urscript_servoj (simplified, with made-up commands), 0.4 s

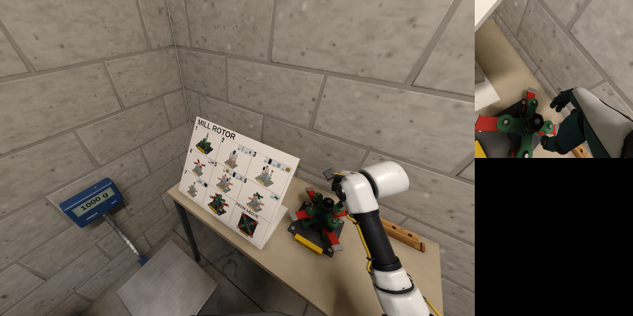R joints 12 30 122 17 -97 28, 452 -359 192, 0 -1 -100, 96 -29 0, 55, tips 15 12 125, 24 82 126, 6 82 125, -10 40 66, -22 39 59. Torso joints 434. Base. Camera 77 -8 696, 76 -3 -65, -4 -100 0
servoj([0.2035, 0.5235, 2.1291, 0.2962, -1.6883, 0.4839])
rq_move(109)
set_thumb([0.015, 0.012, 0.125])
set_index([0.024, 0.082, 0.126])
set_middle([0.006, 0.082, 0.125])
set_ring([-0.010, 0.040, 0.066])
set_little([-0.022, 0.039, 0.059])
set_torso([0.434])
set_base([0.000, 0.000, 0.0000])

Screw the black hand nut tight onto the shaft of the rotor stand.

servoj([0.2155, 0.4185, 2.1373, 0.2334, -1.7091, 0.3928])
rq_move(108)
set_index([0.024, 0.081, 0.126])
set_middle([0.006, 0.081, 0.125])
set_ring([-0.010, 0.040, 0.065])
set_base([0.000, 0.000, 0.0001])
